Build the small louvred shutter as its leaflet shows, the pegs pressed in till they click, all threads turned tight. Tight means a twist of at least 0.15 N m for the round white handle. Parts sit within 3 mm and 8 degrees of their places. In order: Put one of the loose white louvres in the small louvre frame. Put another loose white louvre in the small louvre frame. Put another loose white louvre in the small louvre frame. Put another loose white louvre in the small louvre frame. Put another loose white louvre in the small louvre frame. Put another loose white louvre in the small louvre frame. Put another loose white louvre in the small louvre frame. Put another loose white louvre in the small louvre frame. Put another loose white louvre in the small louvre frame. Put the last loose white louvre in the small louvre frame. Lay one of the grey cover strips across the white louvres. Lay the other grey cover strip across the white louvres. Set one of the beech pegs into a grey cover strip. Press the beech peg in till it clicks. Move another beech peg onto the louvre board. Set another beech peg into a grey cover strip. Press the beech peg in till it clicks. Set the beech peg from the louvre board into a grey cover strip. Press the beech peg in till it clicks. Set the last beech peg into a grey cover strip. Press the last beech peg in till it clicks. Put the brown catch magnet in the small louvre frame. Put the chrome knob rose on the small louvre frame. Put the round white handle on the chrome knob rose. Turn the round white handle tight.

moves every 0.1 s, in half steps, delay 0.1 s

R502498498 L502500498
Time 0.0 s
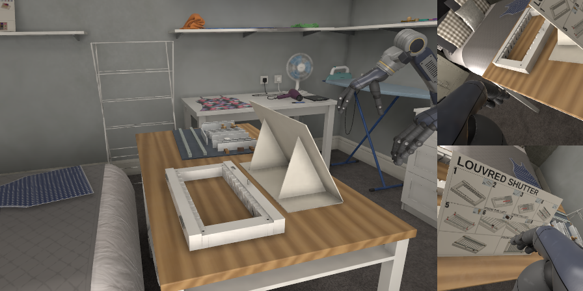C518 R612556499500600500404500529096t515488623i521606624m504606625r487607622l472604602e691555515 L606560401500600500596500471096t515512623i521394624m504394625r487393622l472396602e682552423

L502498498
L497496496500500502500
L493490493503498504500
L489486492503496506500e483502496
L484480488505496509500e479506493
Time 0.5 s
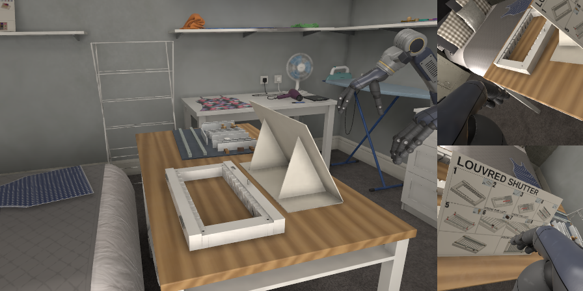C518 R612556499500600500404500529096t515488623i521606624m504606625r487607622l472604602e691555515 L605559401499600500596501471096t515512623i521394624m504394625r487393622l472396602e681552423

L478474485506496511500e473504494
L473468482506494513500e467502493
L471462480506494515500e462504489
L470456476507494517500e458504486
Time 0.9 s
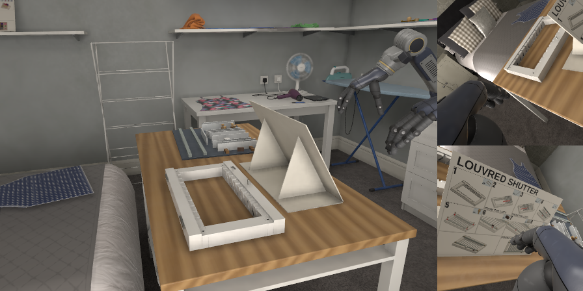C518 R612556499500600500404500529096t515488623i521606624m504606625r487607622l472604602e691555516 L599553398491599504596510475096t515512623i521394624m504394625r487393622l472396602e676553422

L468452472505492520500e455504482
L467446468505492521500e452506479
L467442464505492523500e448506473
L468438460506492525500e445506470
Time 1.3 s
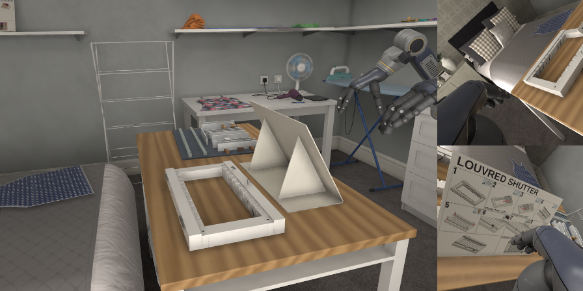C518 R612556499500600500404500529096t515488623i521606624m504606625r487607622l472604602e691555515 L591542393476597507595525481096t515512623i521394624m504394625r487393622l472396602e665553418

L472436458504494528500e444506464
L473432455502494528500e443506458
L477432455500494526500e444508449
L483432454498494527500e446508445
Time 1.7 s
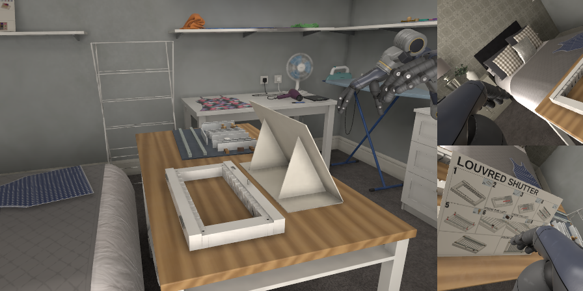C518 R612556499500600500404500529096t515488623i521606624m504606625r487607622l472604602e691555516 L584528384457590508589544487096t515512623i521394624m504394625r487393622l472396602e653554411

L487432455496496527500e447508439
L492434459494496525500e452508432
L498440460491498523500e457508427
L502446461489500522500e461510423
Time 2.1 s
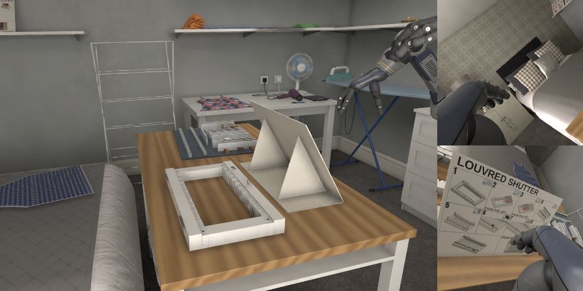C518 R611556499500600500404500529096t515488623i521606624m504606625r487607622l472604602e691555515 L579512375440580503579560488096t515512623i521394624m504394625r487393622l472396602e640555397

L503452465487500520500e468510418
L506460469484500518500e478510414
L510470470484500514500e483508411
L510478474483502509500e489506409
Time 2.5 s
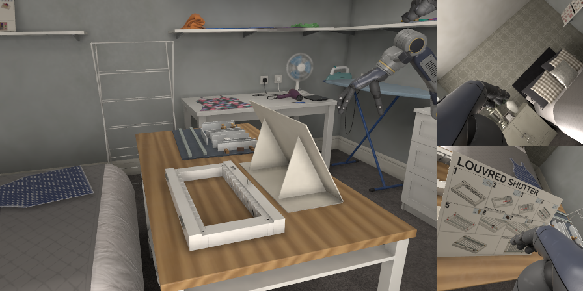C518 R611556499500600500404500529096t515488623i521606624m504606625r487607622l472604602e691555516 L579500366428569494568570480096t515512623i521394624m504394625r487393622l472396602e631557374

L509486478482504505500e495504408
L508494485482506503500e503504409
L505496493482508501500e505498408
L502496502485512496500e505486406
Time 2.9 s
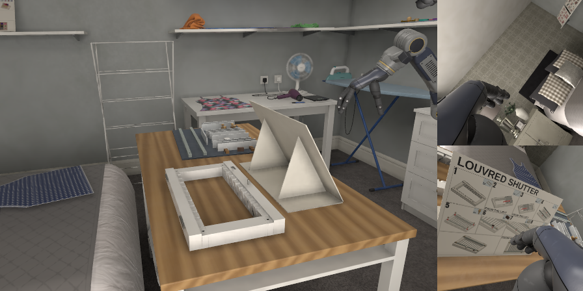C518 R612556499500600500404500529096t515488623i521606624m504606625r487607622l472604602e691555516 L581498362425565487565569468096t515512623i521394624m504394625r487393622l472396602e631557353

L499500510489516494500e509478408
L497508510492516489500e515476409
L499520506493514483500e521474410
L502534502495510479500e530472413
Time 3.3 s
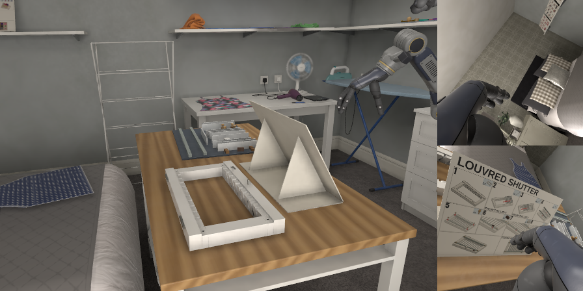C518 R611556499500600500404500529096t515488623i521606624m504606625r487607622l472604602e691555515 L580499364427568488565562457096t515512623i521394624m504394625r487393622l472396602e633553338

L505544495498508474500e536474416
L508548487500504472500e540474424
L511554480502502469500e546474429
L517558475504498469500e551474434
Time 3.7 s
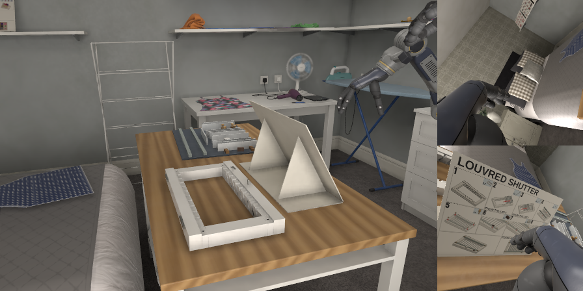C518 R611556499500600500404500529096t515488623i521606624m504606625r487607622l472604602e691555515 L581509363441580490573547451096t515512623i521394624m504394625r487393622l472396602e640547319

L520558473506496469500e551474444
L522556471505494467500e549474450
L524554468508492469500e550474456
L526550468508490471500e549478463
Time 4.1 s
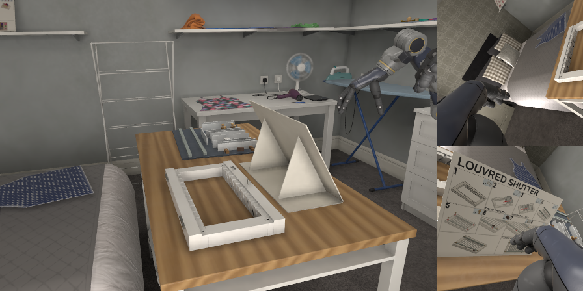C518 R611556499500600500404500529096t515488623i521606624m504606625r487607622l472604602e691555515 L586523357463593491584529455096t515512623i521394624m504394625r487393622l472396602e652541306

L528546472508490473500e544480469
L529540474508490475500e541480474
L527536476507490479500e537482478
L523530478505490481500e530484484
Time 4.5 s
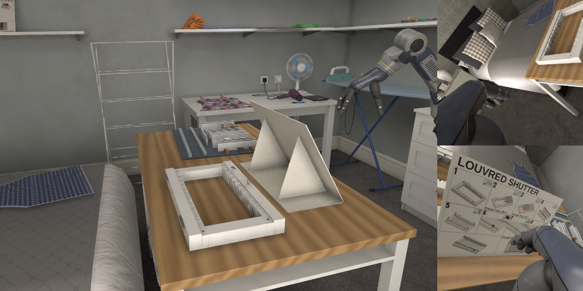C518 R611556499500600500404500529096t515488623i521606624m504606625r487607622l472604602e691555515 L592534351485599495592512463096t515512623i521394624m504394625r487393622l472396602e662537298

L522524483506492483500e526488486
L518518485506494487500e521490491
L515512490505494491500e515492494
L509506495501496496500e508494497
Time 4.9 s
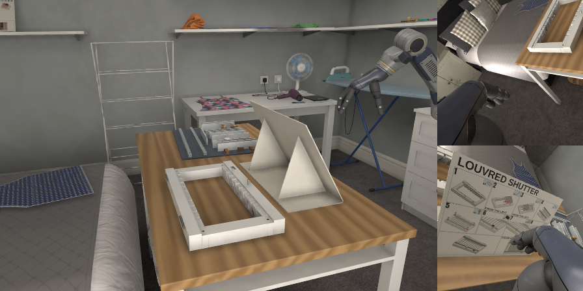C518 R611556499500600500404500529096t515488623i521606624m504606625r487607622l472604602e691555515 L597540346498600499595502469096t515512623i521394624m504394625r487393622l472396602e669534295

L506502499500498498500
hold
hold
L502498500
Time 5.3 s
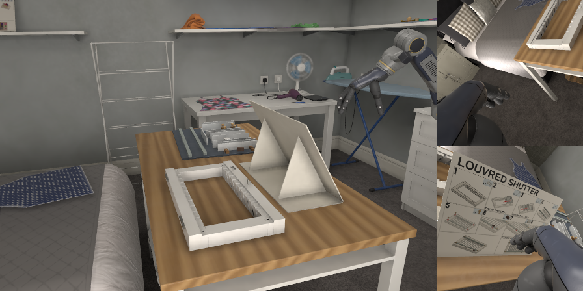C518 R611556499500600500404500529096t515488623i521606624m504606625r487607622l472604602e691555515 L598541346500600500596500471096t515512623i521394624m504394625r487393622l472396602e670534294

hold
hold
L504498499
hold
L504498501
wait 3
Lr500502501
Li501500500m501500500r500525500l501510505
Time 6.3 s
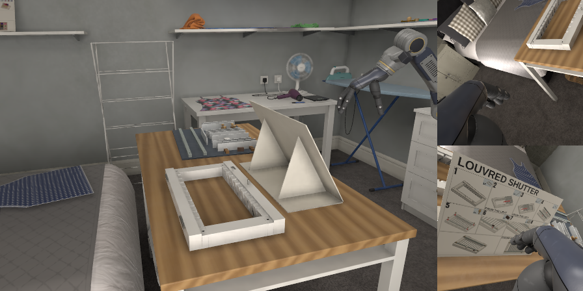C518 R611556499500600500404500529096t515488623i521606624m504606625r487607622l472604602e691555515 L598541346500600500596500471096t515512623i521394624m504394625r487393622l472396602e670534294

Li502500500m502500500r501555484l504540505
Li502500500r502558458l507562483
Lr502535448l506550456
Lr501511464l503521457
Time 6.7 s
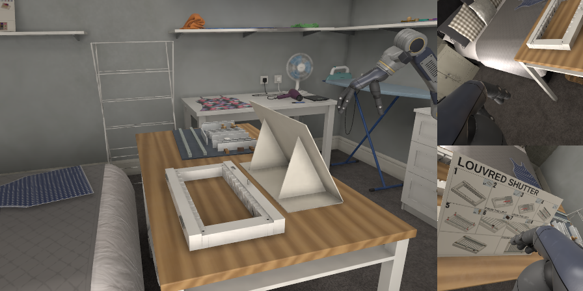C518 R611556499500600500404500529096t515488623i521606624m504606625r487607622l472604602e691555515 L598541346500600500596500471096t515512623i523395624m506394625r489456591l478452596e670534294

Lr501501485l500501478
Ll500499495
R509498505 Ll501500498
R531490518 Ll501500498
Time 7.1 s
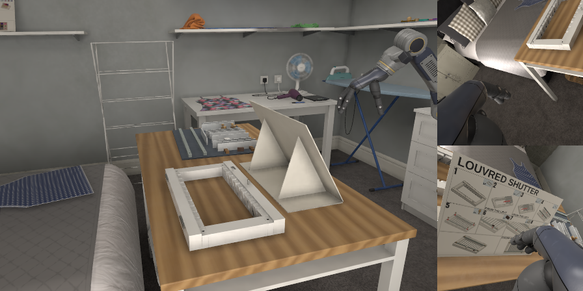C518 R612556499500600500404500529096t515488623i521606624m504606625r487607622l472604602e691555515 L598541346500600500596500471096t515512623i523394624m506394625r490460567l479461563e670534294

R554480535
R574472550 Ll500500498
R585468558
R589468560e567490529
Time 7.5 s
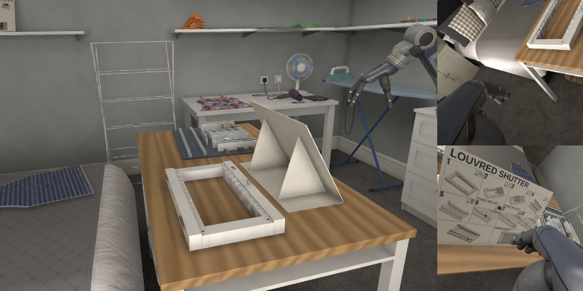C518 R624551508500600500404500529096t515488623i521606624m504606625r487607622l472604602e698556517 L598541346500600500596500471096t515512623i523394624m506394625r490460567l479461561e670534294

R589468560e587470542 L502498500
R587468560e599458542
R585468556e604450536
R574472548500500500500e594454523
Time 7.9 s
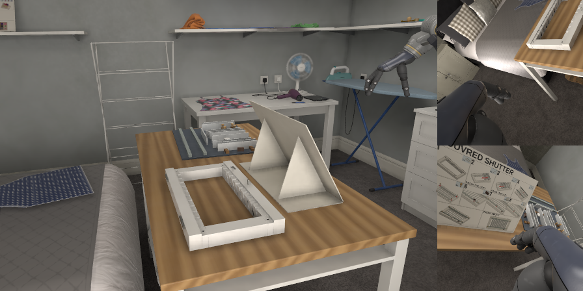C518 R643544521500600500404500529096t515488623i521606624m504606625r487607622l472604602e717551524 L598541346500600500596500471096t515512623i523394624m506394625r490460567l479461560e670534294

R556480536e574462512
R529490520e541478504
R509496505
hold
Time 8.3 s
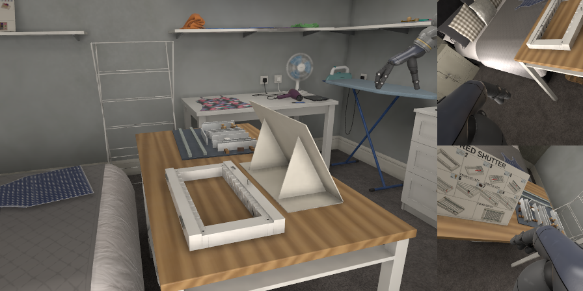C518 R653541527500600500404500529096t515488623i521606624m504606625r487607622l472604602e733544527 L598540346500600500596500471096t515512623i523394624m506394625r490460567l479461560e670534294

hold
hold
hold
R506498499
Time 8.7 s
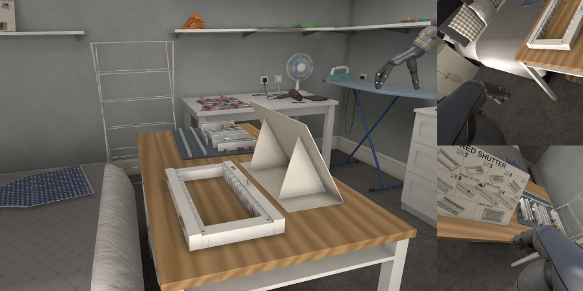C518 R653541527500600500404500529096t515488623i521606624m504606625r487607622l472604602e733543527 L598541346500600500596500471096t515512623i523394624m506394625r490460567l479461560e670534294

hold
hold
hold
B501498500
B505492500
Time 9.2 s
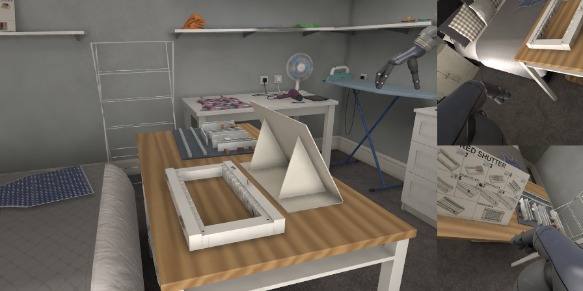C518 R653540527500600500404500529096t515488623i521606624m504606625r487607622l472604602e734543527 L598541346500600500596500471096t515512623i523394624m506394625r490460567l479461560e670534294

B510484500
B515477500
B519470500
B524463500
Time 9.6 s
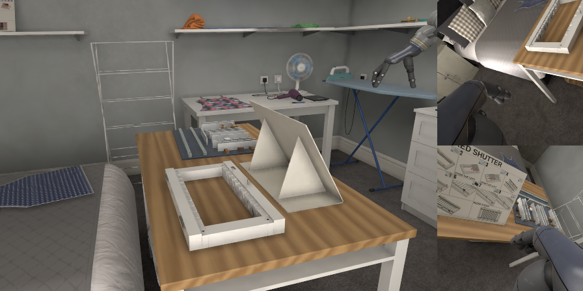C518 R652540533500600500404499529096t515488623i521606624m504606625r487607622l472604602e732543535 L596541352500600500596500471096t515512623i523394624m506394625r490460567l479461560e668534302

B527457500
B530453500
B532449501
B535446501
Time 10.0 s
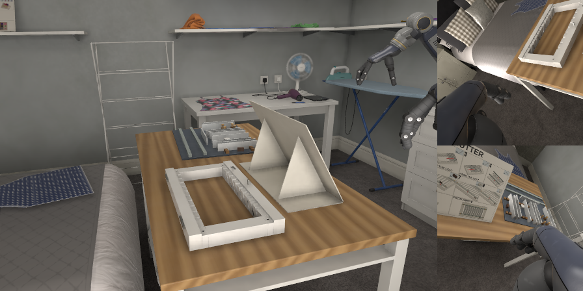C518 R646540555500600500404500529096t515488623i521606624m504606625r487607622l472604602e726543556 L590541374500600500596500471096t515512623i523394624m506394625r490460567l479461560e662534323

B536443500
R503500504 B536442500
B536443500
B535445500
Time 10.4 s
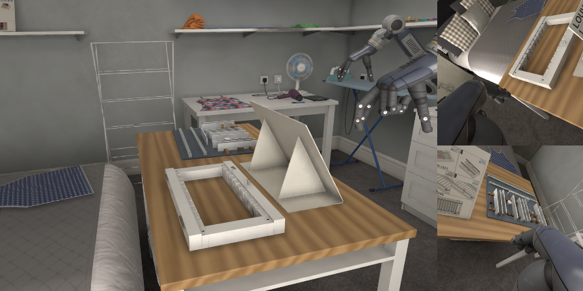C518 R637540584500600500404500529096t515488623i521606624m504606625r487607622l472604602e718543584 L582541402500600500596500471096t515512623i523394624m506394625r490460567l479461560e655534351

B534447500
B532450500
B529454500
B525460501
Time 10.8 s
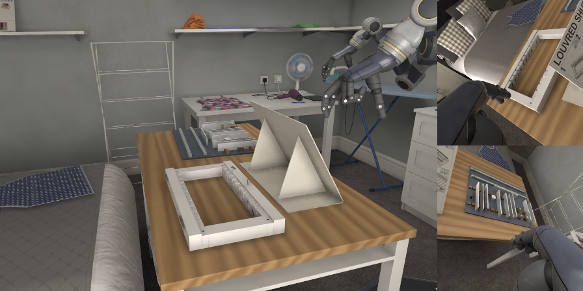C518 R629541614500600500404500529096t515488623i521606624m504606625r487607622l472604602e709543617 L574541433500600500596500471096t515512623i523394624m506394625r490460567l479461560e645534384

B522466501
B518472500
B513479500
B508487500
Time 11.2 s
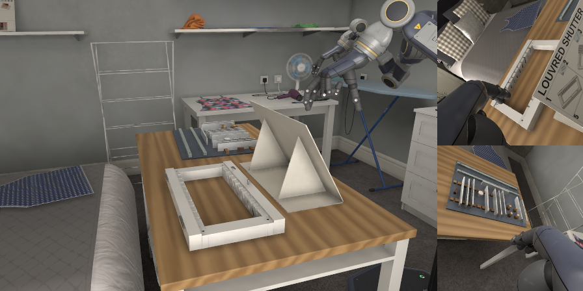C518 R625541629500600500404500529096t515488623i521606624m504606625r487607622l472604602e705543629 L570540448500600499596500472096t515512623i523394624m506394625r490460567l479461560e642534396

B504494500
B504497500
B509495500
B516490500
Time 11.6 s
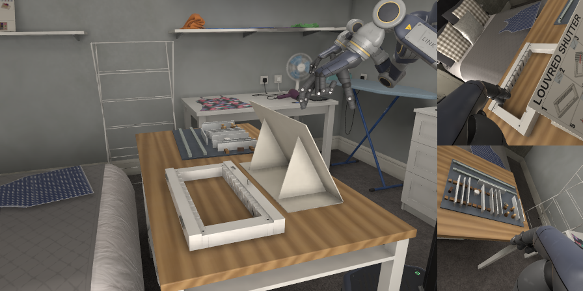C518 R624540633500600500404500529096t515488623i521606624m504606625r487607622l472604602e703543634 L569540452500600500596500472096t515512623i523394624m506394625r490460567l479461560e641534401

B524484500
B531480500
B537476500
B542473500
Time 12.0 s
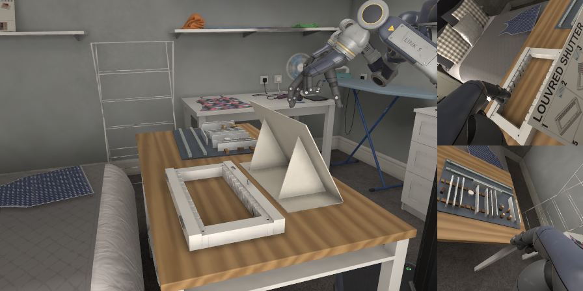C518 R616540642500600500404500529096t515488623i521606624m504606625r487607622l472604602e696543643 L561541460500600500596500472096t515512623i523394624m506394625r490460567l479461560e633534410

B547470500
B551468500
B554466500
B555464500
